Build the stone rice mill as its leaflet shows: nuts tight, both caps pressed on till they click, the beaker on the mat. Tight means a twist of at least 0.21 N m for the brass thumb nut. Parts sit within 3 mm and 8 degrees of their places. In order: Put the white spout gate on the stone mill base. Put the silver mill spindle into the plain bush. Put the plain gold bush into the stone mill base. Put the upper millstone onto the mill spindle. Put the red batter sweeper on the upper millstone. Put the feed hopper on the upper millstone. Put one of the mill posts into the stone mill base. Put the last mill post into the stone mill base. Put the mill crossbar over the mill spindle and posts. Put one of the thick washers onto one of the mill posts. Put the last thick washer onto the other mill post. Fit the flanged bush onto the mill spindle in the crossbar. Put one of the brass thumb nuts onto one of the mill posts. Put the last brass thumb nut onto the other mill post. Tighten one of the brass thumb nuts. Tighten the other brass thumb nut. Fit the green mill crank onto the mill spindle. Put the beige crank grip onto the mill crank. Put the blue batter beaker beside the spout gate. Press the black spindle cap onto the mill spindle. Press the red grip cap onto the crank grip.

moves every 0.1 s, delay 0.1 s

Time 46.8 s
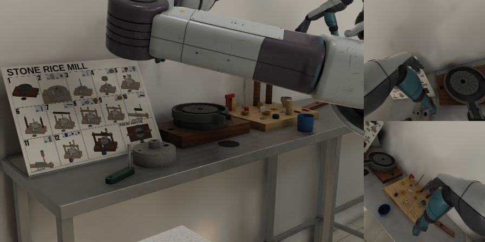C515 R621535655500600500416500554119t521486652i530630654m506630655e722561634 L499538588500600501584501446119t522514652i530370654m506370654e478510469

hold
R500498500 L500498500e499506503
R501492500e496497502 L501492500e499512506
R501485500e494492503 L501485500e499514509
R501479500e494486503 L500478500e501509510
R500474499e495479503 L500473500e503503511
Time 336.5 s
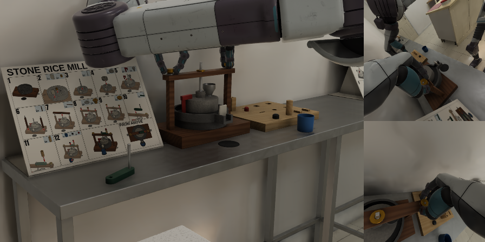C515 R539548634499600500507500600018t521539653i535577654m509578654e651494638 L491547596500600503404501472018t522461653i534424654m509420655e462515481

R501500499501510498500 L501499500498510501500
L500499500499503501500
Lt499485496i499506498m499510496
hold
R500500500t502511497i498494499m500495498 Lt499490498i499504499m499507498
R500499499t500502500i500499500m500499500e498493499 L500498500t500497499i500501500m500501500
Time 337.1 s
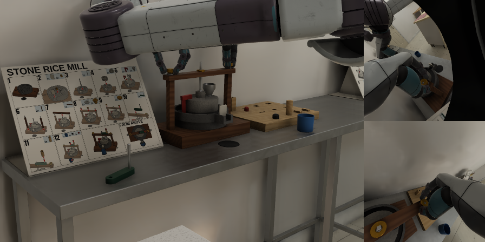C515 R539548634501600501521499598018t521539653i535577654m509578654e644489637 L491547596500600502401500486019t522461653i534424654m509420655e464515488

R500499499500494500500t500499500i500501500m500501500e505483499 L499498500500494500500t501500500i500499500m501499500
R500499499500478500500e521481500 L499499499500478500500t500500499i500499500
R501499500500462500500t500499500i500501500m500501500e541497503 L500499498500462500500t500500499i500499500m500499500
R502499500500453500500i500501500m500501500 L501499498500452500500t500501500i500499500m500499500
R503500501499451501500t499498500i500503500m500503500 L502500499501450500500t500503500i500496500m500497500e489491451
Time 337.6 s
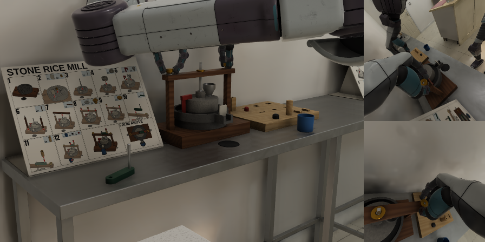C515 R539548634502600502487499599023t521536653i535579654m509580655e651484637 L490546596499600501412500453023t522463653i534422654m510417655e461514481

R502500502499452501500t499498499i500503499m500503499 L501499500502452499500m500497499
R502501501499455501500e547508498 L501499499502456500500
R501500500499458502500i500501500m500501500 L501500499502458500500t500501500i500498500m500501500e496489473
R500499500499460502500t500499500 L501499499502459500500t500501500m500502500e497483480
R500498501499460502500t501499501i499500501 L501498500502460500500
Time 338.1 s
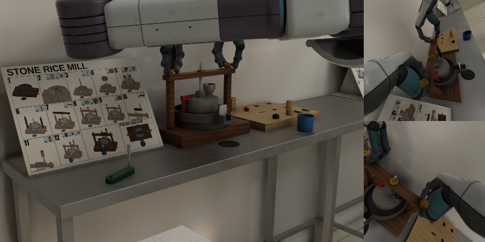C515 R539548634501600502421500561028t521534652i535583654m509583654e673488637 L491546596499600500471500404029t522466653i534418654m509415655e458510463

R501501501499461501500 L502501499501461500500i500499500e499489497
R500500502498462501500i499500500 L501501500501462501500
R499499502498463501500 L501499501501463501500t499501500
R500501502499463501500 L501501501500464501500
R500500502499462501500e488527503 L501500501500463501500e503496527
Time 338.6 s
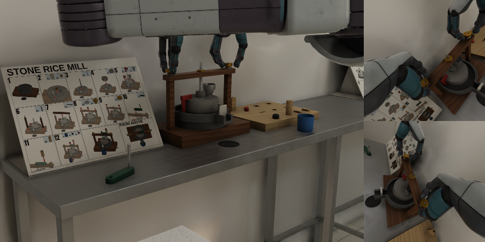C515 R540548634500600501400500500029t521533653i534583654m509583654e680491636 L492546596500600501535501406029t522466653i534417654m509416655e457505462

R499500501499460500500e477542504 L502500501500460501500
R499501501498458500500e467551503 L502500502500457501500
R500502501499453499500e457548501 L501501502499453501500
R500501501499448499500 L501500503499448501500
R499501500499451499500 L502500502498452502500e515495554
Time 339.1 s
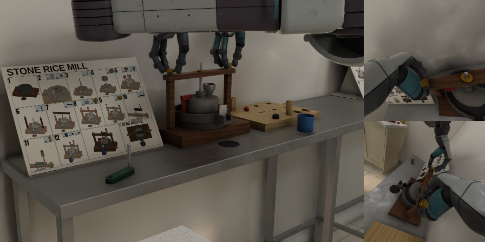C515 R540548634499600501426500433029t521533653i534583654m509583654e669509637 L492546596500600502589501454030t521467653i534417654m509416655e460503479

R498499500499461499500 L502500501498461502500e514482544
R499499500500475499500 L500498500498476502500e510478528
L501498500499489501500
R500500499500497499500 L500499499499497501500
hold
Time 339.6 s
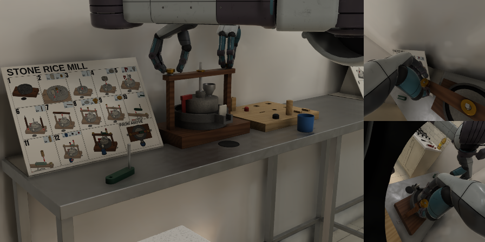C515 R539548635499600500465499406029t521533653i534583654m509583654e651513637 L492546597499600501600501500030t521467653i534417654m509416655e465498496

hold
R500500500
hold
hold
hold
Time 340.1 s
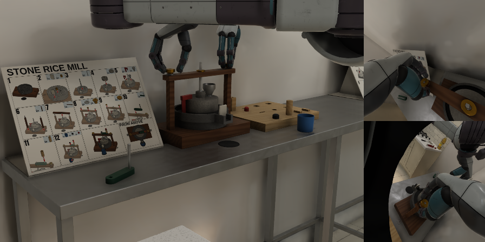C515 R539548635500600499465499406029t521533653i534583654m509583654e651513637 L492546597498600500600502500030t521467653i534417654m509416655e465498496

R500500499
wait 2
Ri500501500 Li500499500
Rt500504500i500497500m500497500 Lt500497500i500503500m500504500e500495500
Rt500505500i500496500m500495500 Lt500496501m500505500e500491500
Rt500505500 Lt500496500i500504500m500505500
